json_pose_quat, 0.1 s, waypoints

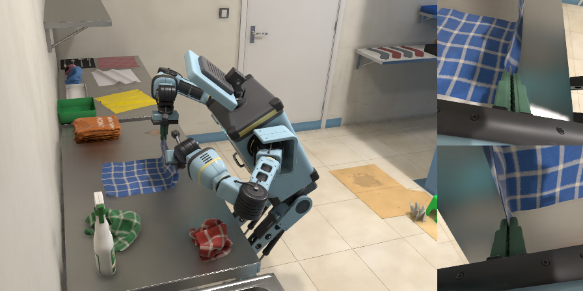R 422 -111 1019, 9 -1 -100, 100 2 9, 2. L 422 109 1014, 7 -75 -65, -100 -1 -10, 3. Base. Camera 737 1601 1887, -28 -84 -46, -95 30 3
{"right": {"position": [0.422, -0.111, 1.019], "rotation": [0.035, 0.698, 0.714, 0.030], "gripper": 0.002}, "left": {"position": [0.422, 0.109, 1.014], "rotation": [0.260, 0.631, -0.655, 0.324], "gripper": 0.003}, "base": [0.000, 0.000, 0.000]}

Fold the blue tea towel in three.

{"right": {"position": [0.446, -0.117, 1.010], "rotation": [0.009, 0.699, 0.715, 0.003], "gripper": 0.000}, "left": {"position": [0.446, 0.103, 1.005], "rotation": [0.271, 0.647, -0.652, 0.289], "gripper": 0.005}}
